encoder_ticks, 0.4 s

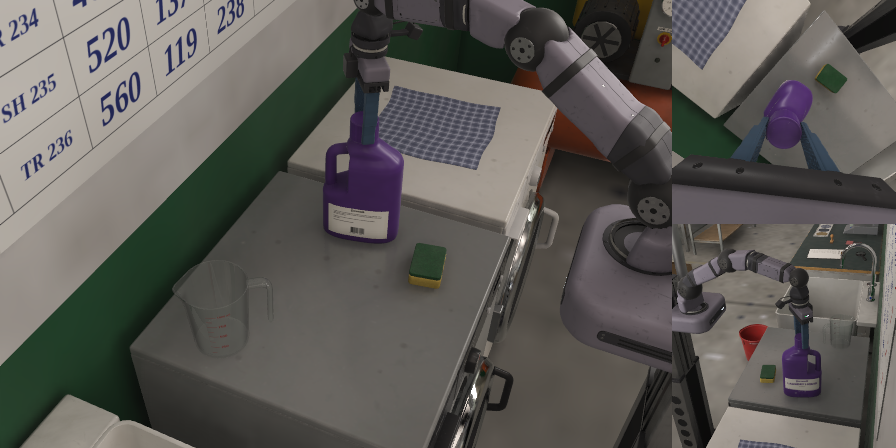R joints 15 50 50 1 79 129, 596 -143 264, 3 1 -100, -58 81 -1, 57. Torso joints 921. Camera 162 958 1053, 31 -69 -66, -91 -41 1
2223,2613,2617,2060,2950,3514,57,921

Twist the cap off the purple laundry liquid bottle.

2217,2627,2599,2049,2971,3034,47,920
